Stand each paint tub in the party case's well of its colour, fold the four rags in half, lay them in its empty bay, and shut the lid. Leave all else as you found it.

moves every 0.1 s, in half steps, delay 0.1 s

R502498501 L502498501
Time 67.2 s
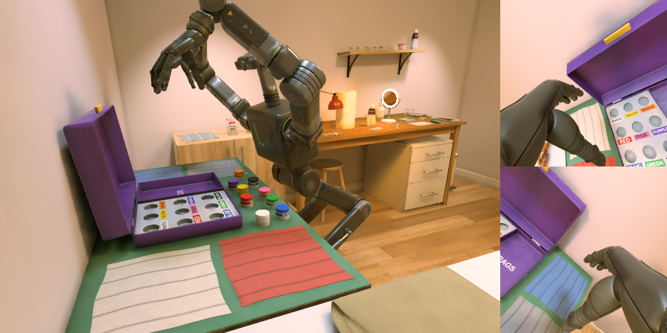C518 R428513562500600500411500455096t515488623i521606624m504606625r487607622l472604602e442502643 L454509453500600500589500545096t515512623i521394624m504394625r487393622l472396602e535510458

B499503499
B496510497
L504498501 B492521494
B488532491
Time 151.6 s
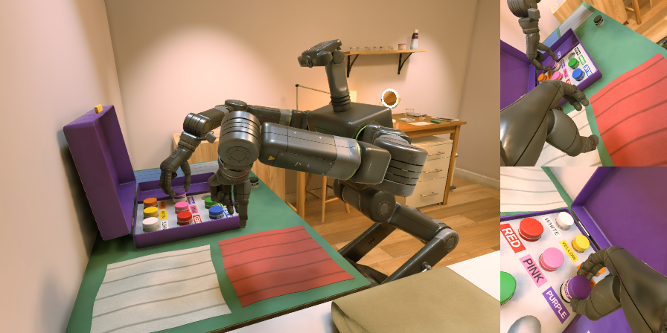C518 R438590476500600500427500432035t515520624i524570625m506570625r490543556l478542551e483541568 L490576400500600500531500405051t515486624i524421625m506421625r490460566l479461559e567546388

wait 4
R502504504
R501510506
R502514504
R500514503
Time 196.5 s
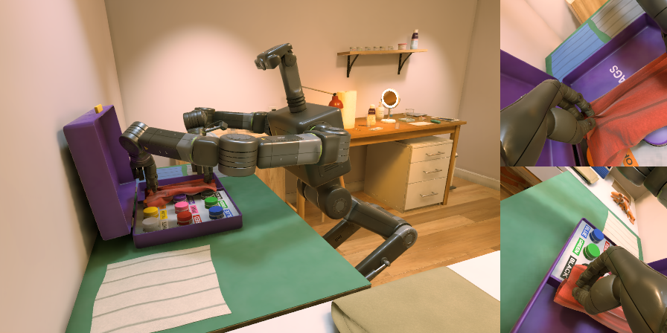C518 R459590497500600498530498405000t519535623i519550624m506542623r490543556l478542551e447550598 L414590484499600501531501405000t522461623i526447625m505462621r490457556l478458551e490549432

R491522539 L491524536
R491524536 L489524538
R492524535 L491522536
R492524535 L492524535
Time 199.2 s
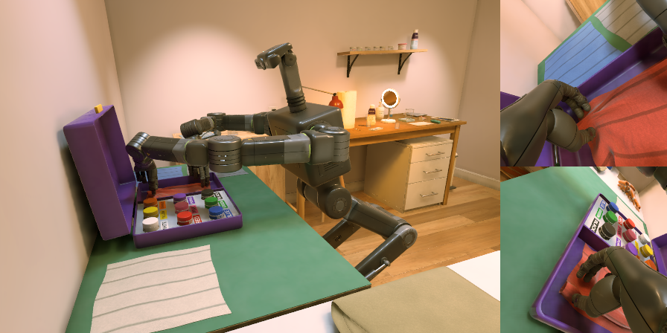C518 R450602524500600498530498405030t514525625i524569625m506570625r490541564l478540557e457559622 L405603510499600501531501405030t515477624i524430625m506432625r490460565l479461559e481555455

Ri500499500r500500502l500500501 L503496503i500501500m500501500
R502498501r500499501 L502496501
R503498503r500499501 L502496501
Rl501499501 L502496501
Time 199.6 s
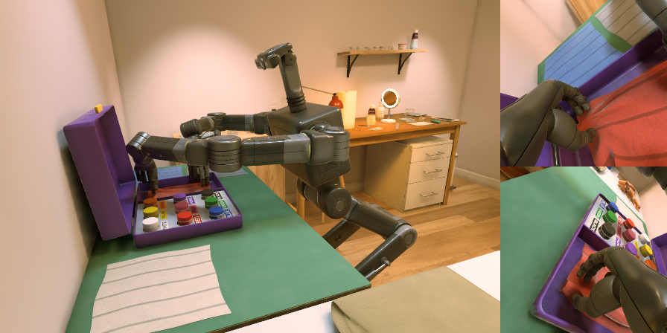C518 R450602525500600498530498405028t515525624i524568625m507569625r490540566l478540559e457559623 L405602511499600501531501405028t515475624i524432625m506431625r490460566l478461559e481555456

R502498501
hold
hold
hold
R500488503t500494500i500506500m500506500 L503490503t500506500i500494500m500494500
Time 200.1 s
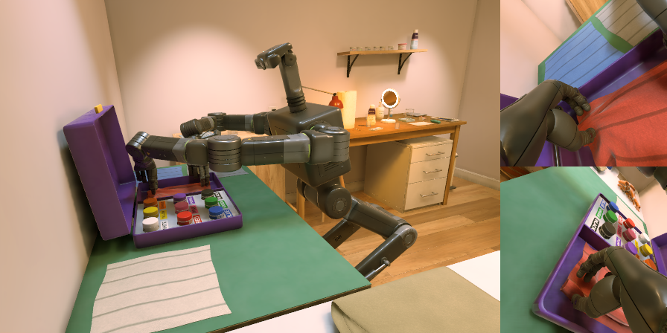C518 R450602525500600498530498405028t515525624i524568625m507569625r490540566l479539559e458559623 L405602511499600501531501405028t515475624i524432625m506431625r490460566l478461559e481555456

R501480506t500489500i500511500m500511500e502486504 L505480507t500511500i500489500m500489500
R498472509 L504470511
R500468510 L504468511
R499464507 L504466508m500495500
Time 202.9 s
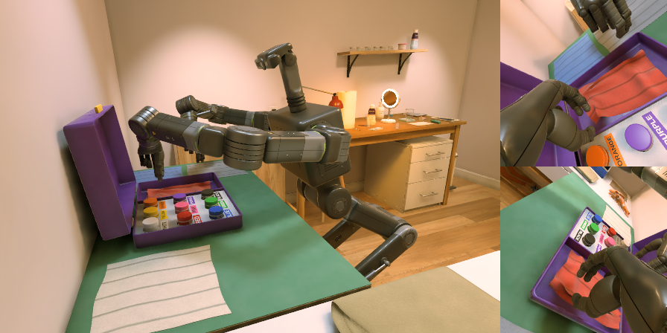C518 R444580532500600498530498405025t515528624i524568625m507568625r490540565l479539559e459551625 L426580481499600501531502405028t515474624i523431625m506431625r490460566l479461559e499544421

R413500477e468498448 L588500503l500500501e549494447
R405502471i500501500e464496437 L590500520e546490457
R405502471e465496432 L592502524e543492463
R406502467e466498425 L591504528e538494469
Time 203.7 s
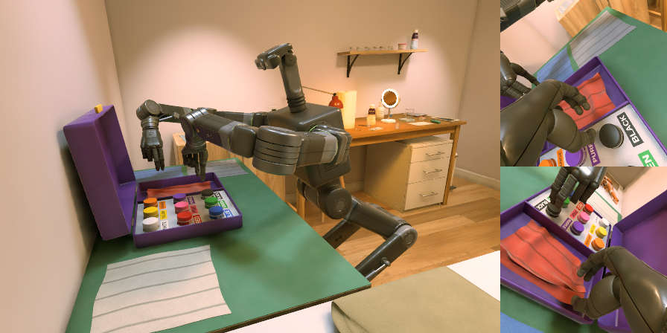C518 R409584516501600498530498405032t515523624i523570626m507570626r490540566l479539560e447551596 L457584491499600501531501405032t515477624i524430625m506430625r490460566l479461560e513541408

R499534416e487512425 L493534559
R507532425e493512440 L485530553500502500500
R508524440 L486524543
R507516457 L490516531
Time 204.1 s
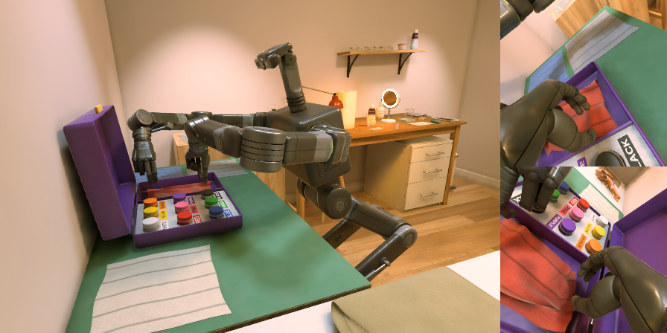C518 R409590501501600499531499405032t515523624i523570626m507570626r490540566l479539560e445553583 L454590502500600501530501405032t515477624i524430625m506430625r490460566l479461560e505542415

R506510471 L495510522
hold
R504500495 L500500503
hold
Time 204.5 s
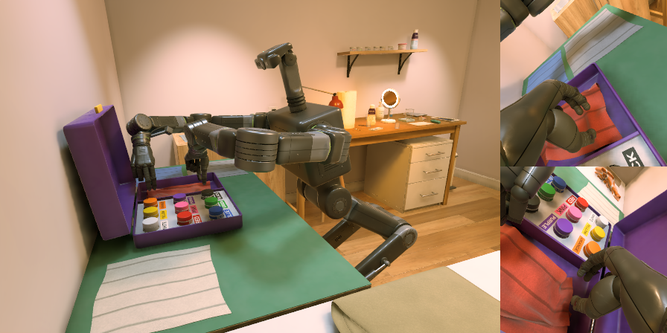C518 R409592497501600499531499405032t515523624i523570626m507570626r490540566l479539560e444554580 L453592505499600501530501405032t515477624i524430625m506430625r490460566l479461560e503543417

hold
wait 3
R502496504 L502498501
hold
hold
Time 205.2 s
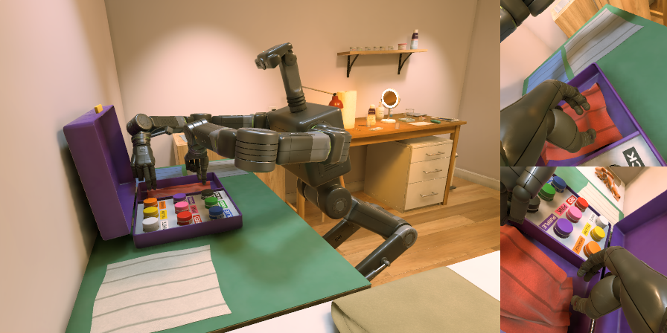C518 R409592497501600499531499405032t515523624i523570626m507570626r490540566l479539560e444554581 L453592505499600501530501405032t515477624i524430625m506430625r490460566l479461560e503543417

R503498500 L502498501
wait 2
R500506500 L503506500
R500516500 L504516501
R500528500 L504528501
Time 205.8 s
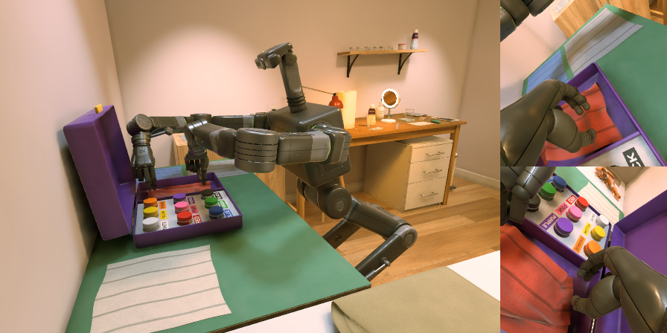C518 R409594497501600499531499405032t515523624i523570626m507570626r490540566l479539560e444555580 L454594505499600501530501405032t515477624i524430625m506430625r490460566l479461560e503544417

R498534499 L502536501
R497538500 L502538501
R498534499499500502500 L503536503
R500526500 L504526501
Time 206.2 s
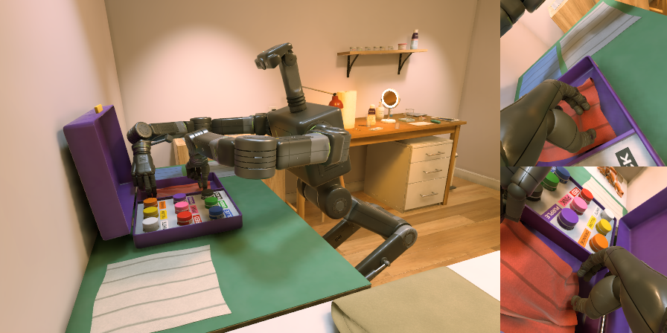C518 R408601497501600499531499405032t515523624i523570626m507570626r490540566l479539560e444559580 L453601505499600501530501405032t515477624i524430625m506430625r490460566l479461560e502548417

R502518501 L504520501
R500514500 L503514500
R502512501 L502512501e497500503
R503508500 Le499500502
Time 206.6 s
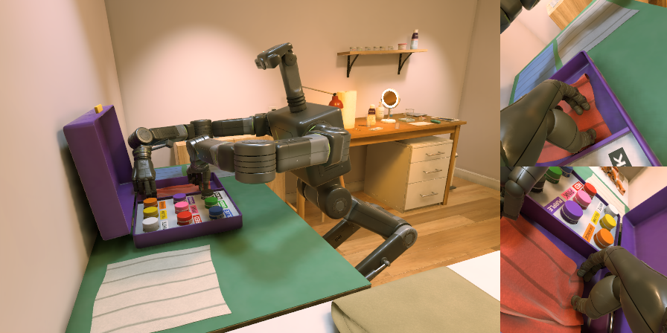C518 R408605497500600498531498405032t515523624i523570626m507570626r490540566l479539560e444561580 L454605505499600501530502405032t515477624i523430625m506430625r490460566l479461560e502549416

hold
L501504498
Rt501501500
hold
Rt500505500i500494500m500494500 L502504501t500495500i500504500m500505500
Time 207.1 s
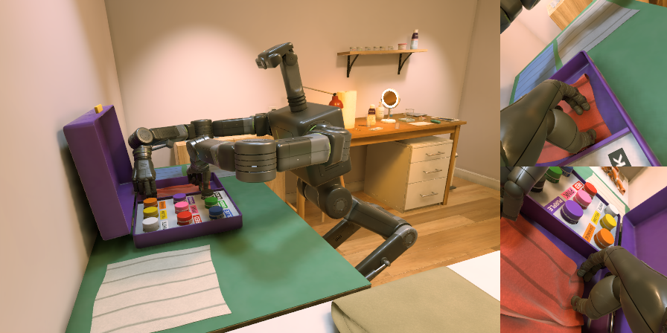C518 R408605497500600499531499405032t515523624i523570626m507570626r490540566l479539560e444561580 L454605505499600502530502405032t515477624i523430625m506430625r490460566l479461560e502549417

R502506501 L500504503
Ri500494500m500494500 L501504506m500505500
Rt500501500i500494500m500494500 L501504506t500499500i500505500m500505500
Ri500494500m500494500 L499504507m500505500
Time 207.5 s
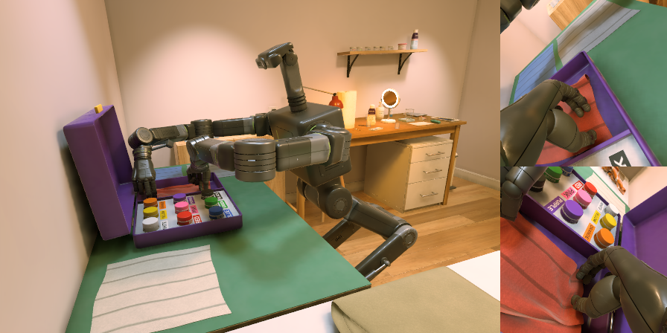C518 R408605497500600499531499405024t515524625i523563626m507563626r490540566l479539560e444561580 L454605506499600501531501405029t515479625i523434625m506435625r490460566l479461560e501549417

Ri500494500m500494500 L499504507i500504500m500505500
Ri500494500m500494500 L499504507i500505500m500505500
Rt500501500i500494500m500494500 L499504507i500505500m500505500
Ri500494500m500494500 L499504507i500505500m500505500
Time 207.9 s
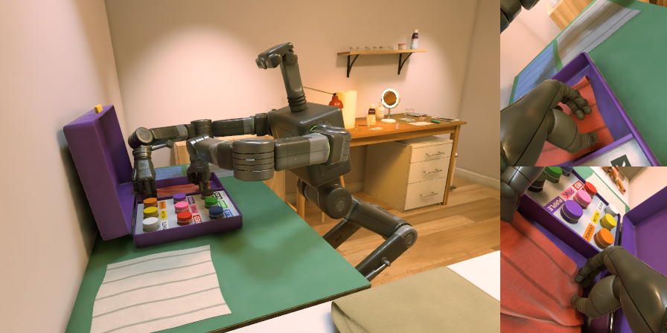C518 R408605497500600499531499405018t515523624i524556626m507555626r490540566l479539560e444561580 L453605507499600501531501405026t515481625i523439625m506442626r490460566l479461560e500549418

Ri500493499m500494499 L499504507i500505500m500506500
Ri500493499m500493499 Li500505500m500506500
Rt500504500i500497499m500498499 L500504503i500505500m500506499
Rt501518496i498493497m499494496r500500498l500500499 Li500505500m500506500
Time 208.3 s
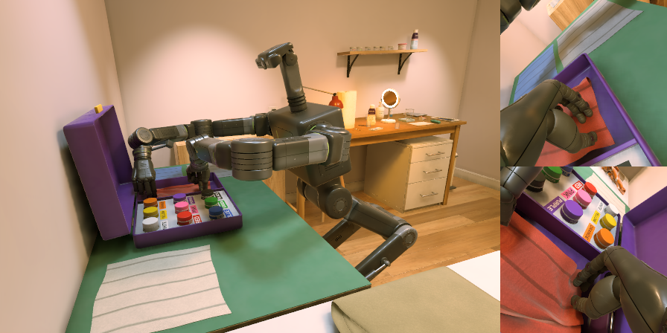C518 R408605497500600499531499405010t515524624i524549625m507548625r490540566l479539560e444561580 L453605509499600501531501405018t515480625i524444626m506449626r490460566l479461560e499549419

Rt503531490i496488494m498489493r500500497l501500497 Li500506500m500505500
Rt504539484i495484492m498485490 Li500506500
Rt504531486m498488493r500500497 Li500507498
Rt504529487i495485493m498488494r500500497l501500497 Lt501482496i498508497m499506496r500500499l500500499
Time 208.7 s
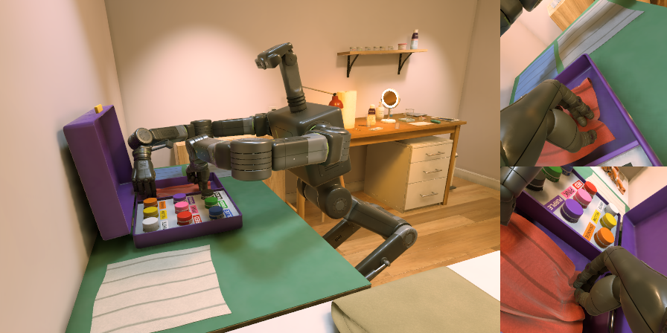C518 R408605497500600498531499405000t515539621i523546624m506543622r490540563l479539557e444561580 L453605509499600502530502405011t515478625i524450626m506453626r490460566l479461560e499549419

Rt504526488i495484492m498488494 Lt503469490i496513494m498512492r500500497l500500497
Rt504525487m498488493r500500497 Lt505459484i494516492m498516489l501500497
Rt504527487r500500497l500500498 Lr500500497
Rl500500498 Lm499506496r500500497l501499497
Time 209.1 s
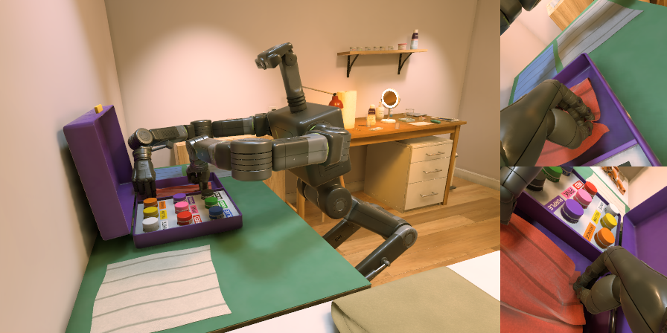C518 R408605497500600498531498405000t515540621i522543623m506541622r491540560l479539554e444561580 L453605509499600501530501405000t516463622i524454624m505464619r490460563l479461557e499549419

Rr500501498 Lt503472487i494515493
Rl500501498 Lt503471487i494516492r500500497
Rt504528486r499501499 Lr500500497l500500498
Rr499501499 Lt504471486l500500498
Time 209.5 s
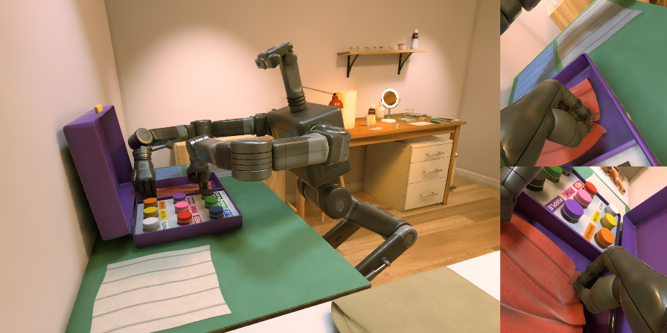C518 R408605497500600498531498405000t515540622i523544624m506542622r490540558l479540552e444561580 L453605508499600501530501405000t515462622i524453625m505464619r490460560l479460554e499549419

Rl500501499 Li494517491r500499497l500500498
Rr500501499 Ll500499498
R502494501r500501499 L500494500500498500500
R503486500l500501500e498488496 L500488500r500499499
R503480500r500502499 L502482501l500499499
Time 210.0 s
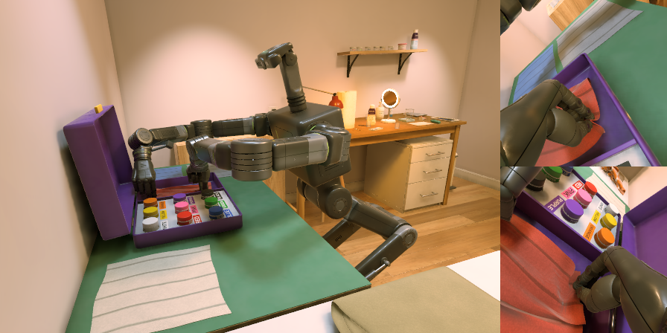C518 R408605497500600499531498405000t515540622i523544624m506542622r490542556l478541551e444560580 L453605508500600501531501405000t516461622i524452625m505463619r490459557l479459551e500549419

R504478501 L503480500r499499499
R503480503 L503478500r499499499
R502482501 L503482500
L502488501
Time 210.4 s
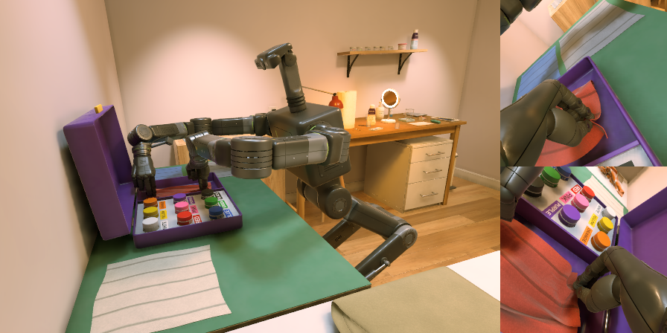C518 R408601497500600498531498405000t515540622i523544624m506542622r490543556l478542551e444559580 L453601508499600501531501405000t516461622i524452625m505463619r490458556l478458551e500547419

Ri496489493m499492493 Lr500499500
R503498500
Rm499492493
Rt504523489i496489494m499492494r500501499l500501499
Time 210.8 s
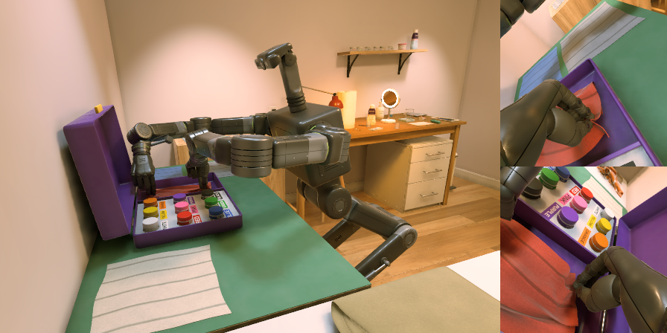C518 R408600497500600498531498405000t515542622i523546624m505544622r490543556l478542551e444558580 L453600509499600501531501405000t516461622i524452625m505463619r490457556l478458550e500547419

Rt502517492i498495497m499498497r499500500l501500500
R502498501t500497500i502512502m500514503r500497503l501498504
R502500504t499473503i503530503m500534505r500497506l501498505
Rt499463504i503531503m500536505r500498506l501498505
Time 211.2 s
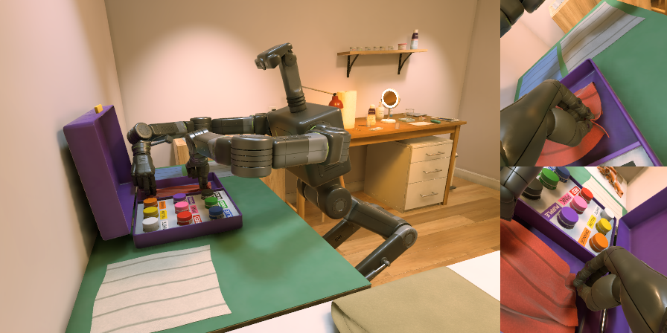C518 R408600497500600498531498405002t515540622i525557626m505557624r490541559l479540554e444558580 L453600509499600501531501405000t516461622i524452625m505463619r490457556l478458550e500547419

Rt499470502i501520500m501522501r500499504l500499503
R502498501t500486500i498513499m501511499r500500502
R502498504r500500502l500500502
Rt501499500i498505500r500500502
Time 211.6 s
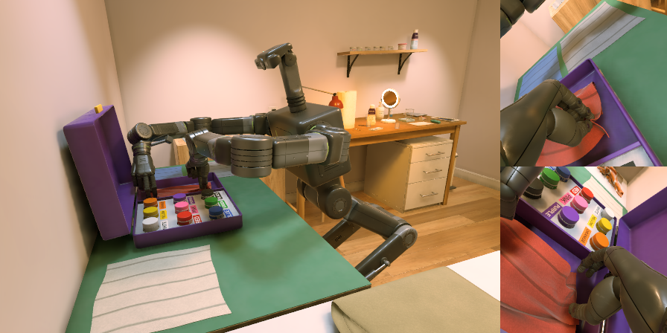C518 R408600497500600498531498405057t514510624i525582626m506582626r490540563l478539557e444558581 L453600509499600501531501405000t516461622i524452625m505463619r490457556l478458550e500547419

R502498504m500501500r500500502l500500502
Rt501501500i499499499m501499499r500500502
R500500503r500500502l500500501
Rm500499500
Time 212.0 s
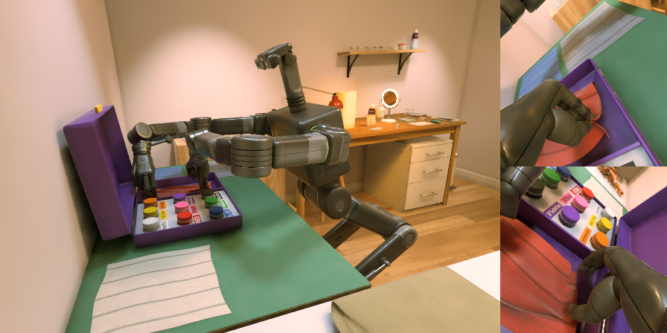C518 R408601498500600498531498405057t515511624i524582625m506582625r490540565l478539559e444558581 L453600509499600501531501405000t516461622i524452625m505463619r490457556l478458550e500547419

hold
R503498503
R502498504
R502498504
R502498504
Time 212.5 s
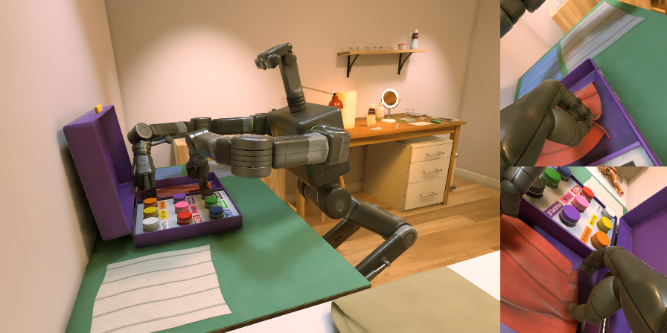C518 R408601499500600498531498405056t515511624i524582625m506582625r490540566l478539559e444559582 L453600509499600501531501405000t516461622i524452625m505463619r490457556l478458550e500547419

hold
hold
R502500501
R502504501
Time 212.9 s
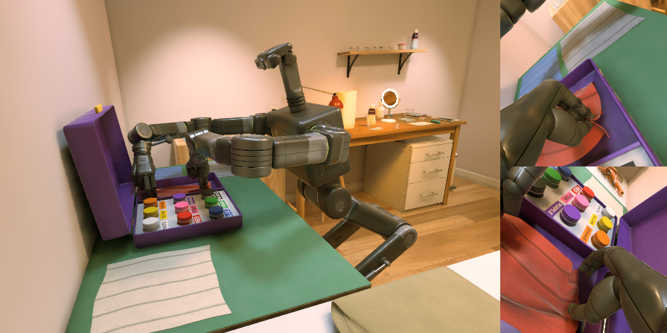C518 R408601499500600498531498405056t515511624i524582625m506582625r490540566l478539559e444559582 L453600509499600501531501405000t516461622i524452625m505463619r490457556l478458550e500547419

R502508501
R502510501
R502512501
R502512501
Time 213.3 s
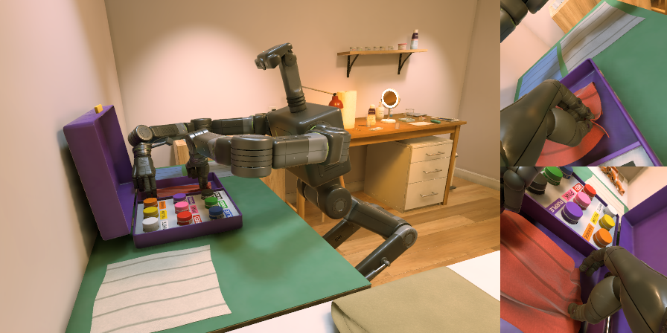C518 R407603499500600499531498405056t515511624i524582625m506582625r490540566l478539559e444560582 L453600509499600501531501405000t516461622i524452625m505463619r490457556l478458550e500547419

R503510503
hold
R503504500
hold
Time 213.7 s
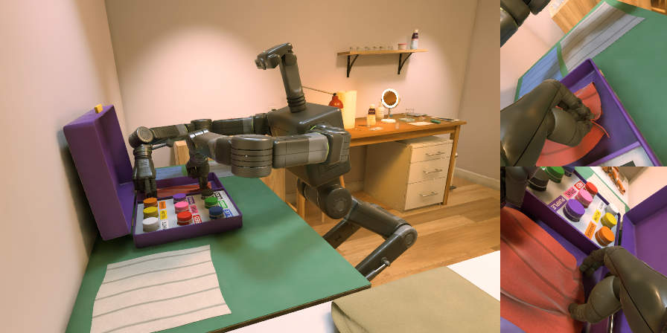C518 R407605499500600498531499405056t515511624i524582625m506582625r490540566l478539559e444561582 L453600509499600501531501405000t516461622i524452625m505463619r490457556l478458550e500547419

Rt500500501
hold
R502502501 L506498499
R499504502 L510500500
R497504500 L514500501e504494495
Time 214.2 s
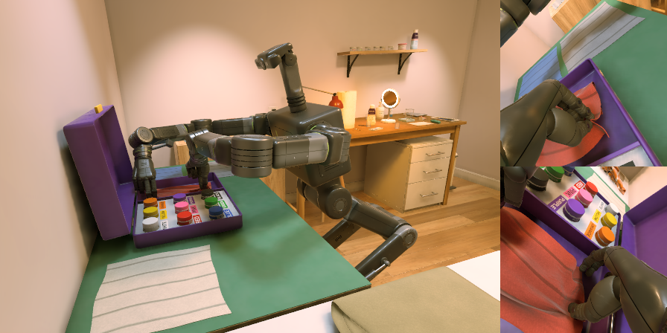C518 R407605499500600499531499405055t515512625i524582625m506582625r490540566l478539559e444561582 L453600508499600501531501405000t516461622i524452625m505463619r490457556l478458550e500547418

R496504499 L519500502e505494494
R493504499 L519500502e505498494
R493506499 L517500501e504496498
Rt496499499 L514500501
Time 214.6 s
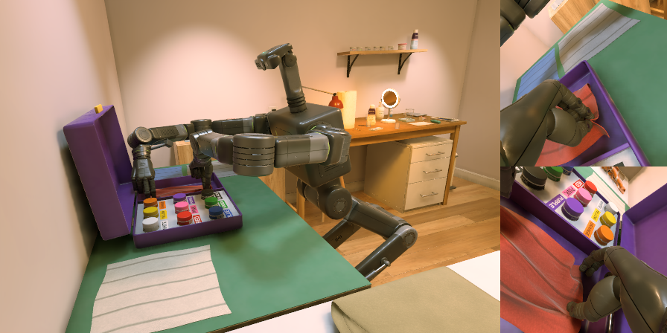C518 R406605499500600499531499405055t518512625i524582625m506582625r490540566l478539559e444561580 L457601509499600501531502405000t516461622i524452625m505463619r490457556l478458550e501546418

hold
Rt494498499
Rt493498500
R500504500
R500502500t492498500
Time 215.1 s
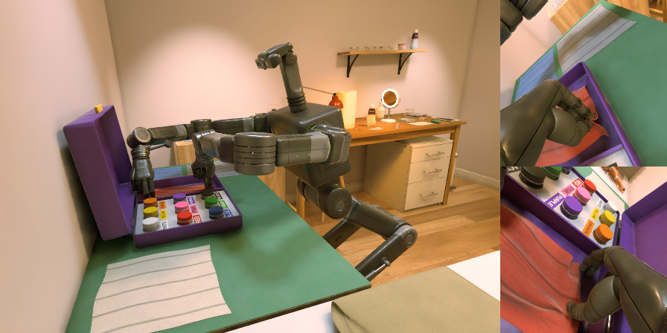C518 R406605499500600499531499405056t518511624i524582625m506582625r490540566l478539559e444561580 L458601509499600501531501405000t516461622i524452625m505463619r490457556l478458550e501545417

R502494501 L497498500
R504486501t492499500 L493500499
R516484503 L490500500
R530486504t501500500 L491498498
